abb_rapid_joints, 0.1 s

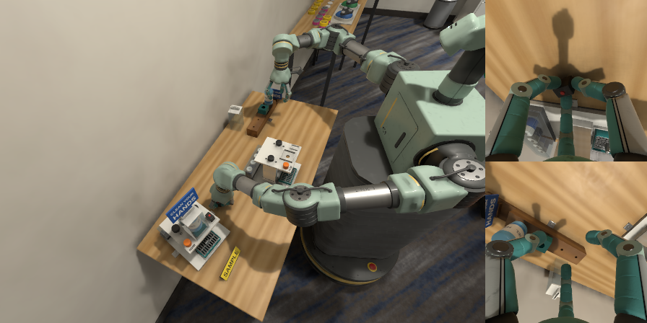R joints 90 65 -81 106 -130 123 106, 453 -381 198, 0 0 -100, 30 95 0, 63, tips 0 -40 146, 35 20 146, -34 20 147. L joints 81 12 -103 49 -115 70 -166, 699 118 23, 27 -3 -96, -95 12 -28, 18, tips 0 17 146, 15 -8 146, -14 -8 146. Torso joints 305. Base. Camera 494 548 884, 11 -60 -79, -99 -9 -7
T_ROB_R: MoveAbsJ [89.5,65.1,-80.5,105.8,-130.4,122.5,106.2], vmax, fine, tool0;
T_ROB_R: g_MoveTo 63.1;
T_ROB_R: Set_thumb [0.0,-39.7,146.4];
T_ROB_R: Set_index [34.6,19.6,146.4];
T_ROB_R: Set_middle [-33.9,19.6,146.6];
T_ROB_L: MoveAbsJ [81.5,12.0,-102.7,48.6,-115.4,70.1,-165.9], vmax, fine, tool0;
T_ROB_L: g_MoveTo 18.2;
T_ROB_L: Set_thumb [0.0,17.4,145.6];
T_ROB_L: Set_index [15.4,-8.1,145.9];
T_ROB_L: Set_middle [-14.5,-7.8,145.6];
Set_torso [305.5];
Set_base [0.0,0.0,0.0];

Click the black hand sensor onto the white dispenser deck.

T_ROB_R: g_MoveTo 63.4;
T_ROB_R: Set_thumb [0.0,-40.0,146.2];
T_ROB_R: Set_index [34.7,19.7,146.4];
T_ROB_R: Set_middle [-33.8,20.4,146.4];
T_ROB_L: MoveAbsJ [82.8,12.6,-102.9,50.2,-115.4,71.2,-165.5], vmax, fine, tool0;
T_ROB_L: g_MoveTo 2.0;
T_ROB_L: Set_thumb [0.0,6.6,140.2];
T_ROB_L: Set_index [0.4,-0.2,137.5];
T_ROB_L: Set_middle [0.5,0.2,137.3];
